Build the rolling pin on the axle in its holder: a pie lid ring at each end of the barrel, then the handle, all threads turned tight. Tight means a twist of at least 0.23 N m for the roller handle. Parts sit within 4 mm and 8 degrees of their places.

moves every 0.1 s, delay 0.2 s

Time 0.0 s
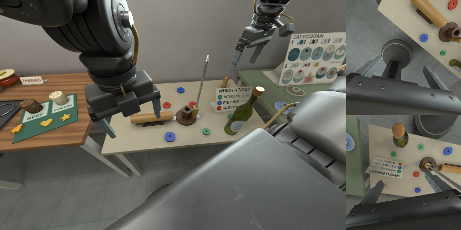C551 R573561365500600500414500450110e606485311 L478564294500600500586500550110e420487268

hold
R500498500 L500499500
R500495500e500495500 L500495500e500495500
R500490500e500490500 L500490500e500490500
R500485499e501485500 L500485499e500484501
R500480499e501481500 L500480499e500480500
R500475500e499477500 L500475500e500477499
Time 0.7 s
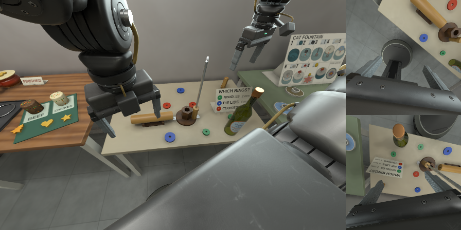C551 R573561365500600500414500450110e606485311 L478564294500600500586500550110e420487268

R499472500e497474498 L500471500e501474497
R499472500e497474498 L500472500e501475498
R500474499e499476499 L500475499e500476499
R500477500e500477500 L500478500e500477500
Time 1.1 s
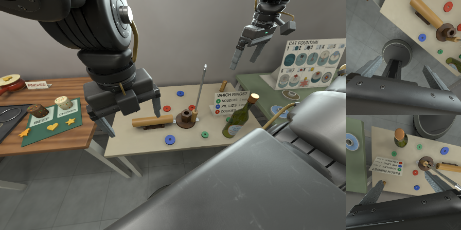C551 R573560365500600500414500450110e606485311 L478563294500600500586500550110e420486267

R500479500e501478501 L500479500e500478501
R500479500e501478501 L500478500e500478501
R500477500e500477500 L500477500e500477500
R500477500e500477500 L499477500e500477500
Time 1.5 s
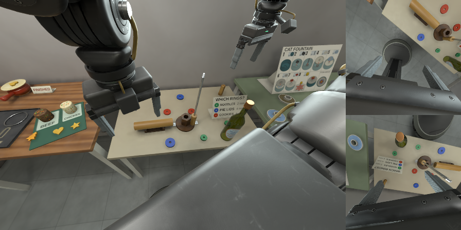C551 R572559365500600500414500450110e606484311 L478562294500600500586500550110e420486267

R500476499e500477500 L499477500e500477500
R500477499e501477500 L500478499e500477500
R500476500e500476500 L500477500e500476500
R500476500e500476500 L500476500e500476500
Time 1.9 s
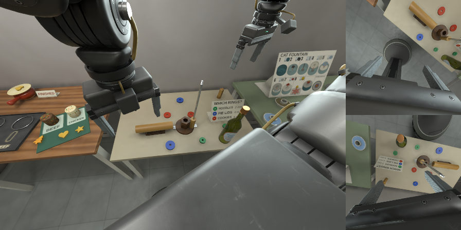C551 R573559365500600500414500450110e606484311 L477562294500600500586500550110e420486267

R500477500e500477501 L500476500e500477500
R500477500e500477500 L500477499e500477500
R500477500e500477500 L500477499e500477500
R500477500e500477500 L500477500e500477500
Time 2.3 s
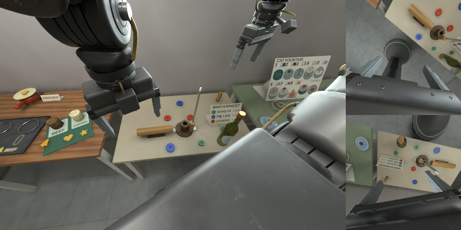C551 R573559365500600500414500450110e606484311 L478562294500600500586500550110e420486267

R499478500e500477500 L500477500e500478500
R499477500e500478500 L500477500e500478500
R500477499e500478500 L500478500e500478500
R500477499e500478500 L499478500e500478500
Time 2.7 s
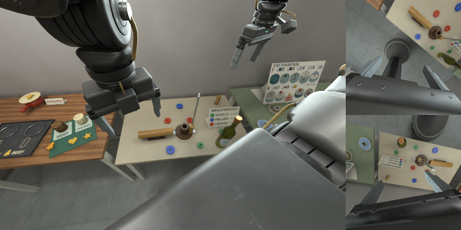C551 R573559365500600500414500450110e606484311 L478562294500600500586500550110e420486267

R500479500e500478500 L499479500e500478501
R500479500e501478501 L500479499e500478501
R500481500e502479502 L500481500e499479503
R500485500e503483502 L500485500e499483503
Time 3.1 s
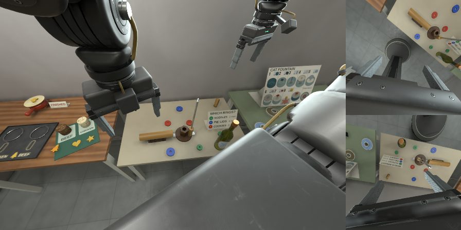C551 R573559365500600500414500450110e606484311 L477562294500600500586500550110e420486267

R500491500e501489501 L500491500e499489502
hold
hold
hold
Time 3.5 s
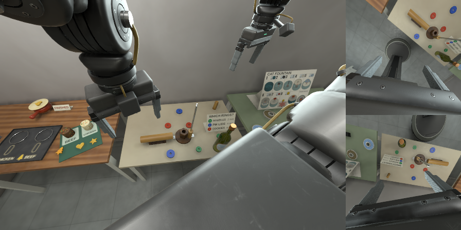C551 R573561365500600500414500450110e607485312 L478564294500600500586500550110e420487268

hold
R498506500502497501500
R496514500503494502500
R493527501505490504500
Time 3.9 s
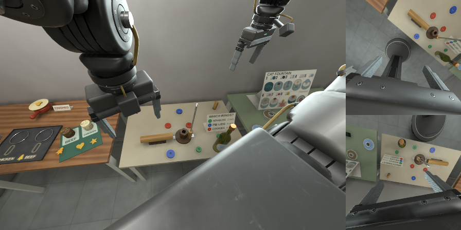C551 R573561365500600500414500450110e606485311 L478564294500600500586500550110e420487268

R491536502508486506500
R487549502510481508500
R484557501511478510500
R481564501511475513500
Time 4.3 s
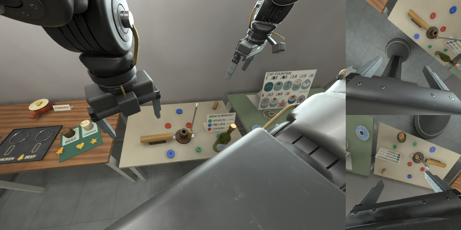C551 R570572365493599508422500437110e614492313 L478564294500600500586500550110e420487268

R480567502511474515500
R480567501510473516500
R479569500509473516460e523571502
R479568498507473517460e511547501
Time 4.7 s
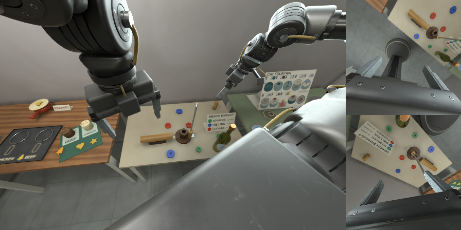C551 R563597366472595516447499415110e628517317 L478564294500600500586500550110e420487268

R482567498506474517460e504534504
R483566497504474518460
R486566497503474517460
R487566497501475517471
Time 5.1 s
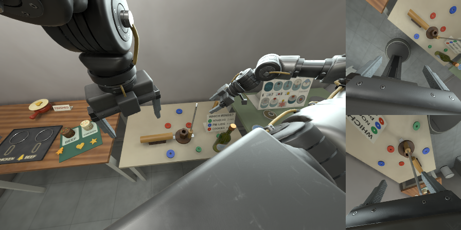C551 R555624366447584510482499402086e635541319 L478564294500600500586500550110e420487268

R488561496500477515500
R487552495499481513500
R486541495499485510500
R487528495499491506500
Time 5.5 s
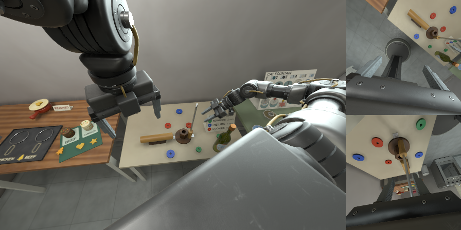C551 R549649364429570489514500401049e630566323 L477564294500600500586500550110e420487268

R489518496500495502500
R494509498500498500500
hold
hold
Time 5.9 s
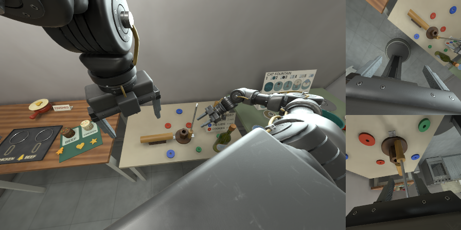C551 R545660362426564480526500403049e623582327 L478564294500600500586500550110e420487268

hold
hold
R494504498
R488510496
R479518494
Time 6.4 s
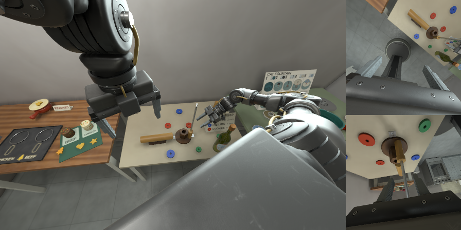C551 R545660363426565480526500404049e622583327 L478564294500600500586500550110e420487268

R475522494
R474522494
R478518494
R484513496
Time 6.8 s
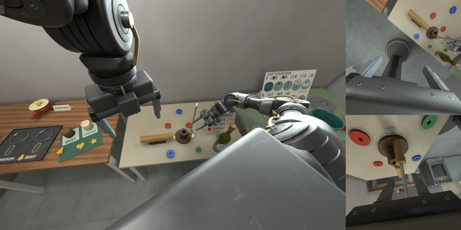C551 R536667360426564480526500404049e619589328 L478564294500600500586500550110e420487268

R489509497
hold
R498501499
hold
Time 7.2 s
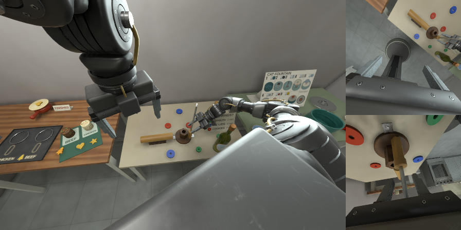C551 R531672359426564480526500404049e614595329 L478564294500600500586500550110e420487268

R500500500500500500460
R500500500500500500460
R500500500500500500460
R500500499500500500460
hold
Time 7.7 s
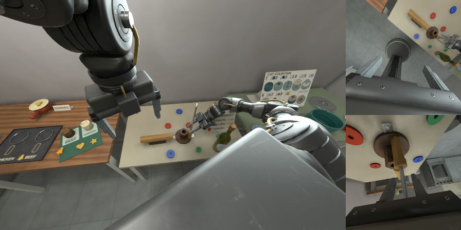C551 R530672359426564480526500404034e614595329 L478564294500600500586500550110e420487268

hold
hold
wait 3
R500493500
R500486500
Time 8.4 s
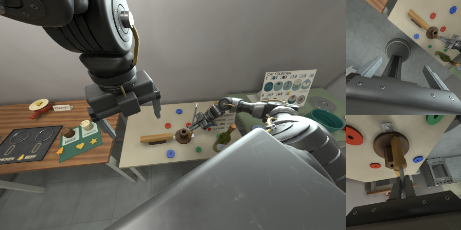C551 R530672359426564480526500404010e614595328 L478564294500600500586500550110e420487268

R499475501
R500467500
R500464500
R500467499
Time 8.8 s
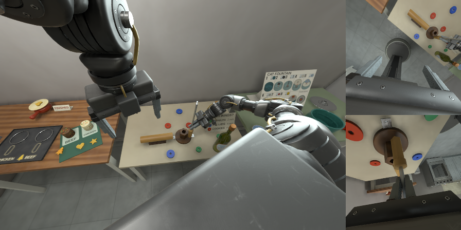C551 R530666359426565480526500403010e616593328 L478564294500600500586500550110e420487268

R500474500
R500482500
R500491500
hold
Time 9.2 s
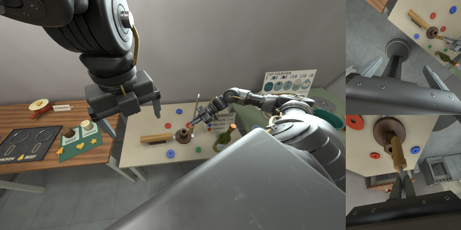C551 R531655359426565480526500403010e620586328 L478564294500600500586500550110e420487268

hold
hold
R496500500500497500500
R492500501500493500500
R486500503500488500500
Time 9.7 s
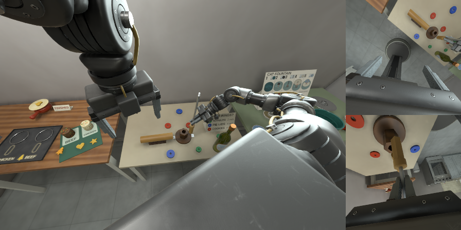C551 R530654359426565480526500404010e620585328 L478564294500600500586500550110e420487268

R481500504500484500500
R479500504500483500500
R481500503500484500500
R486499502500487500500
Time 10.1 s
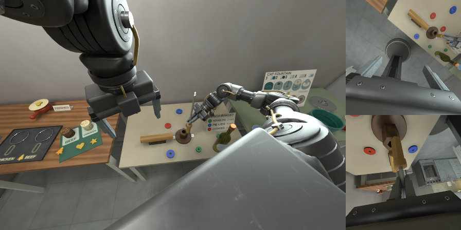C551 R525654360431564467542500409010e612589335 L478564294500600500586500550110e420487268

R491499501500491500500e479497515
R496499500e490496508
hold
R500499500
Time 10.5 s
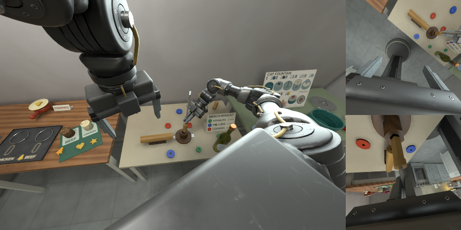C551 R520654361437564457556500417010e600590343 L478564294500600500586500550110e420487268

hold
hold
R499505500
R499512500
R499520500
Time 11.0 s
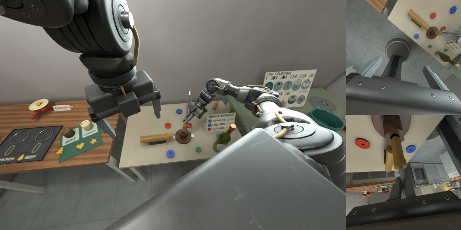C551 R520654361437564457556500417010e598589344 L478564294500600500586500550110e420487268

R500524500
R500528499
R501530499
R500525499
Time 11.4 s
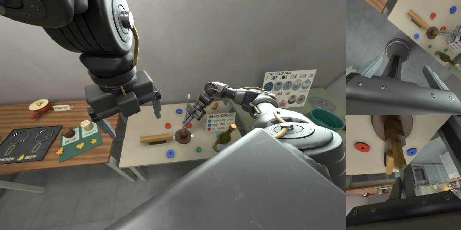C551 R519661361437564457556500417010e596592344 L478564294500600500586500550110e420487268

R500518500500500500528
R500509500
hold
hold
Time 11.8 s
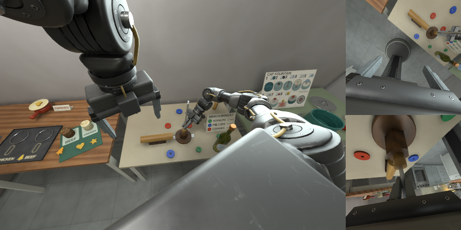C551 R519671361437564457556500417013e591597344 L478564294500600500586500550110e420487268

hold
hold
hold
R504495503501499500500
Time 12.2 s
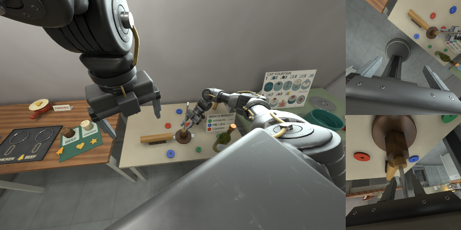C551 R519672361437564457556500417038e591597344 L478564294500600500586500550110e420487268

R509490507501499499500
R515486514502497497500e500480511
R517485519504494494500e494472517
R516486523507490492500e485468522
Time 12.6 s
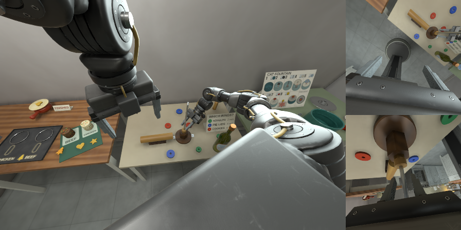C551 R521671362437565457557500418038e591595344 L478564294500600500586500550110e420487268

R512489525509487489500e476469521
R509493527512485487500e469468524
R507496530515482485500e464467522
R505499533519478484500e461467519
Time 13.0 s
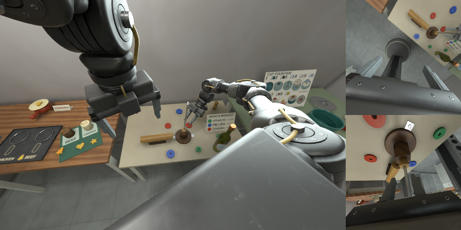C551 R527665370449574456566500425038e586584352 L478564294500600500586500550110e420487268

R503501537523476483500e463472515
R500505541528473484500
R499508544532470485540
R497511544534469488540
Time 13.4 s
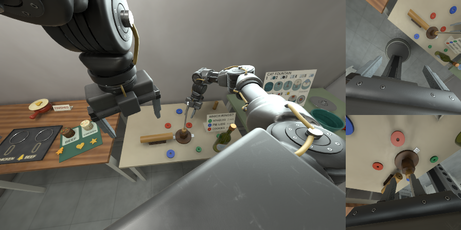C551 R530664383477591466584501446038e572572359 L478564294500600500586500550110e420487268

R496514542534471491540
R495518537533472495530
R494522533532473498500
R493527528533472502500
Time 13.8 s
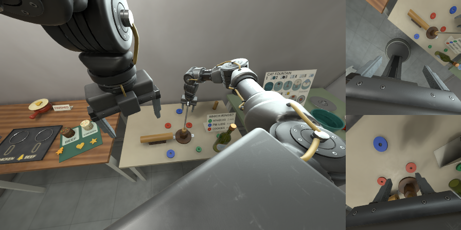C551 R529668400500600503599500483070e567568361 L478564294500600500586500550110e420487268

R492530523534471506500e529524489
R492530516532472508500
R493527509528476510500
R493524506521481509500
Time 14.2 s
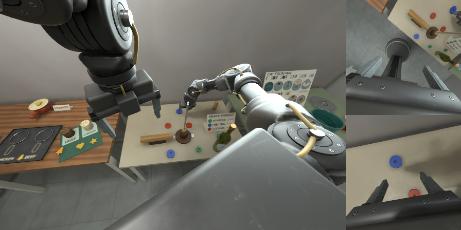C551 R527678412491589544598500521085e575574359 L478564294500600500586500550110e420487268

R493521506516486508500e506537484
R492517507510491506500
R495513506506495504500
R496507504
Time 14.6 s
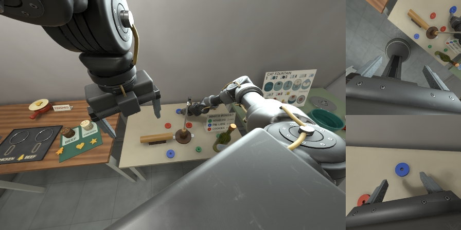C551 R524687416468571562588500547085e579586353 L478564294500600500586500550110e420487268

hold
hold
hold
hold
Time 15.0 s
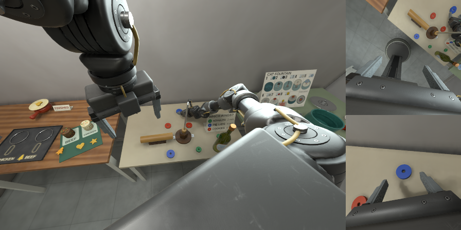C551 R522691418462567564586500551085e578592351 L478564294500600500586500550110e420487268

hold
R497505505
R494510510
R489518517
R486522521
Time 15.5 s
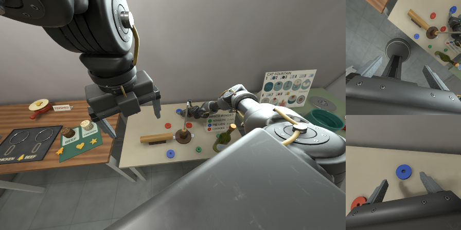C551 R522692419462567564586500551085e577593351 L478564294500600500586500550110e420487268

R486522521
R489518518
R493514513
R495509508
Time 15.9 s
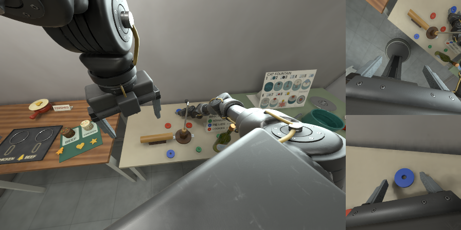C551 R517700426462567564586500551085e564603348 L478564294500600500586500550110e420487268

R498504504
R499501502
hold
R500500500500501500460
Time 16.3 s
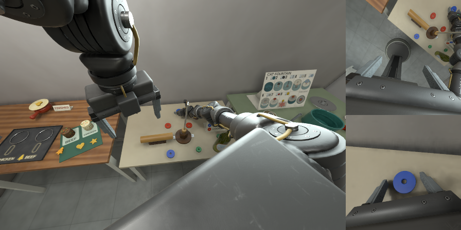C551 R515703429462567564586500551085e553611342 L478564294500600500586500550110e420487268

R500500500500500500460
R500500500500500500460
R500500500500500500460
R500500500500500500460
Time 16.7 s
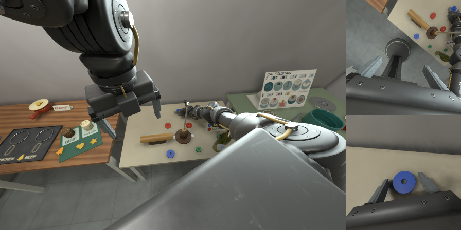C551 R515704430462567564586500550071e553612342 L478564294500600500586500550110e420487268

R500499500500500500490
R500499500500500500490
R500499500500500500490
hold
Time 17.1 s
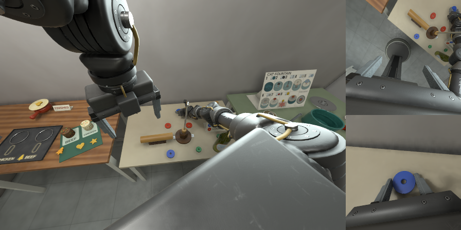C551 R515704430462567564586500550058e552612342 L478564294500600500586500550110e420487268

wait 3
R500492500
R500483500500499500500
R500470498500496500500
R499461494500492500500
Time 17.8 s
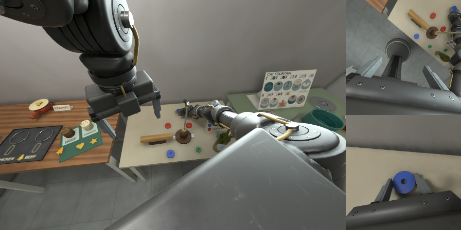C551 R515702430463567564587500550058e554610343 L478564294500600500586500550110e420487268

R499449491500487500500
R499442486499482500500
R499436483499477500500
R498435479499473500500
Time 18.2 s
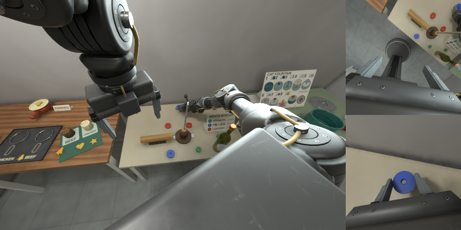C551 R515686427455567560580499560058e568594352 L478564294500600500586500550110e420487268

R498434477500470501500e542453500
R498435474500470501500e540459495
R499436472500470501500
R500436470500469500500
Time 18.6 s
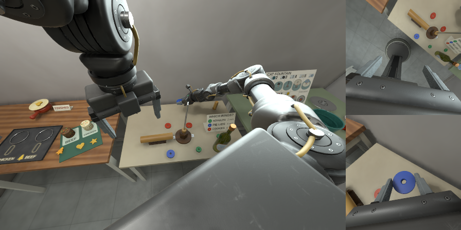C551 R515661419438567540554500584058e585573356 L478564294500600500586500550110e420487268

R501437468499469500500e521463494
R501438466499469500500
R502440464499470500500
R503440463500470500500e509469495
